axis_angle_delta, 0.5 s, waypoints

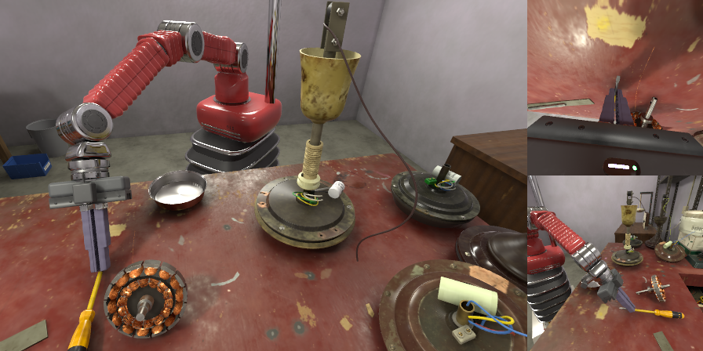R 889 300 27, 42 41 -81, -69 72 0, 5. Camera 1030 728 479, -73 -39 -57, -50 87 4

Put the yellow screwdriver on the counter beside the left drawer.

position: -4.4 -2.8 7.6; rotation: -0.15 0.10 -0.98 12.3; gripper: 0.0
